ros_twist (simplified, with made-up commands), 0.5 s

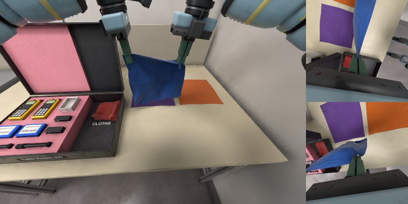R 578 -99 271, 0 14 -99, 6 -99 -14, 2. L 567 80 278, 1 -13 -99, -100 -7 0, 2. Base. Head 0 45. Camera 218 0 420, 71 0 -71, 0 -100 0

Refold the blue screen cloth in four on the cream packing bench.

right_twist: {linear: {x: -0.062, y: -0.005, z: -0.103}, angular: {x: -0.06, y: -0.01, z: -0.01}}
right_gripper: {position: 0.001}
left_twist: {linear: {x: -0.049, y: -0.004, z: -0.107}, angular: {x: 0.07, y: -0.01, z: 0.00}}
left_gripper: {position: 0.003}
cmd_vel: {linear: {x: 0.000, y: 0.000}, angular: {z: 0.000}}
head: {pan: 0.00, tilt: 0.00}
